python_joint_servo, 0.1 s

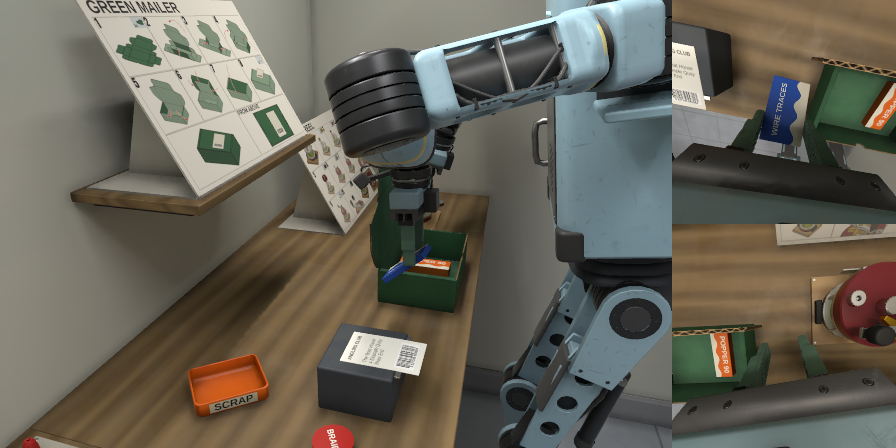R joints 77 53 -103 131 45 -75 76, 332 -212 884, 26 0 -97, 17 -98 4, 40. L joints 88 38 -109 125 74 -79 88, 283 155 898, -9 8 -99, -5 -100 -7, 54. Torso joints 514. Base. Camera 147 972 1286, 30 -88 -38, -95 -32 -2
right.servo_j([1.345, 0.932, -1.790, 2.280, 0.786, -1.312, 1.323])
right.gripper.move(0.040)
left.servo_j([1.537, 0.657, -1.900, 2.182, 1.283, -1.381, 1.534])
left.gripper.move(0.054)
torso.move(0.514)
base.move(0.000, 0.000, 0.000)

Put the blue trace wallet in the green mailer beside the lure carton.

right.servo_j([1.345, 0.934, -1.790, 2.280, 0.786, -1.309, 1.322])
left.servo_j([1.497, 0.495, -1.895, 2.201, 1.114, -1.409, 1.762])
left.gripper.move(0.052)
